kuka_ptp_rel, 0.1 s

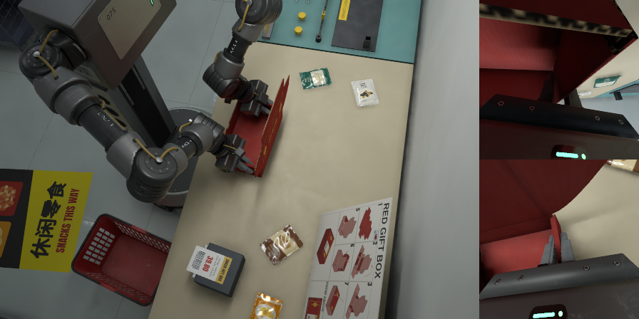R joints 83 20 -123 110 -47 -52 -19, 528 -133 50, 57 9 -81, 15 -99 0, 9. L joints 87 -12 -134 100 -77 -34 35, 498 91 44, 55 25 -80, -15 97 20, 19. Torso joints 814. Base. Camera 838 -539 1288, -26 31 -91, 88 47 -9

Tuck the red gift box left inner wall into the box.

R: GRIP(4.3)
L: GRIP(14.8)
